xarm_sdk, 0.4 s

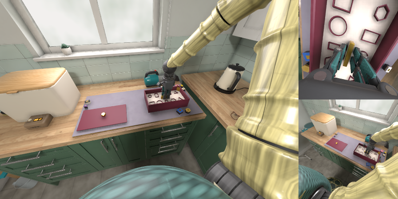R 645 -356 81, 0 0 -100, 99 -14 0, 24. Base. Head -20 42. Camera 129 -30 582, 69 -26 -67, -35 -94 0
arm.set_servo_cartesian([645.0, -356.0, 81.4, -179.9, 0.1, 82.1])
arm.set_gripper_position(182)
base.move(0.0, 0.0, 0.0)
head.move(-20.3, 42.2)

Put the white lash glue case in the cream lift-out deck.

arm.set_servo_cartesian([643.8, -357.1, 95.1, -179.9, 0.2, 82.1])
base.move(0.0, 0.1, 0.0)
